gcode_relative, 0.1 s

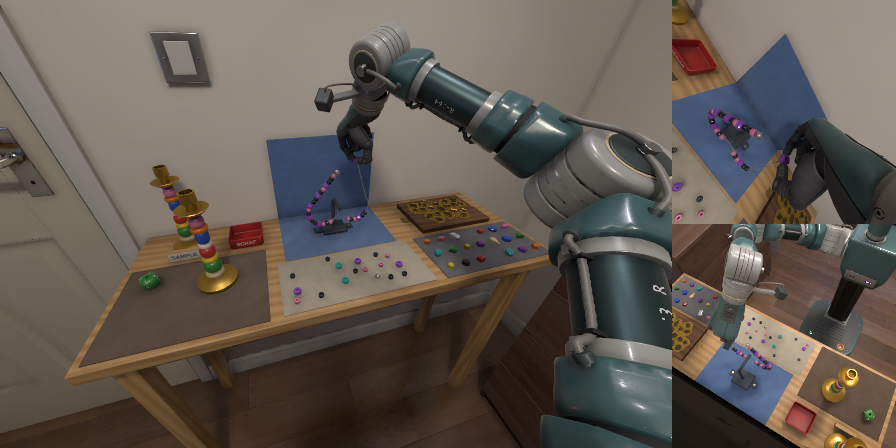R 637 -245 209, -2 -28 -96, 97 23 -9, 5, tips 18 33 106, 18 60 107, 7 45 65, -10 41 58, -22 41 52. Base. Head -18 33. Camera 138 -30 402, 79 -25 -55, -30 -95 0

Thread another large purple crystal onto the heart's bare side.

G91 G1 X-0.1 Y-0.5 Z-0.5 A0.0 B0.0 C0.0 S0.0
